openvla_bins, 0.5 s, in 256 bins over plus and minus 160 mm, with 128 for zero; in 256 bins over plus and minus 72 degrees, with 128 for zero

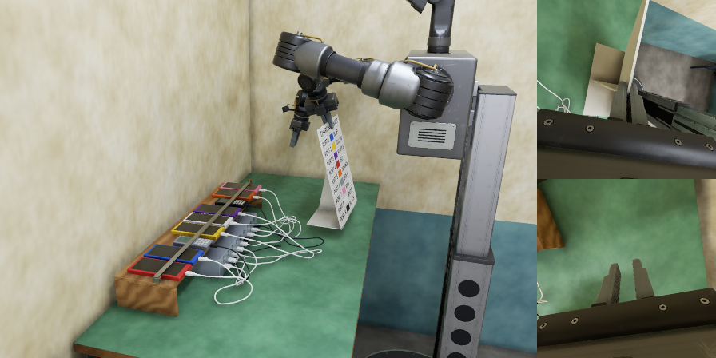R 111 -157 1983, -24 88 40, 35 -31 89, 20. L 225 -197 1642, 38 72 57, 90 -15 -42, 3. Base. Camera 732, 0 -94 -33

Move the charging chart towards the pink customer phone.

128 128 128 128 128 128 46 109 145 154 128 128 128 0 128 128 128
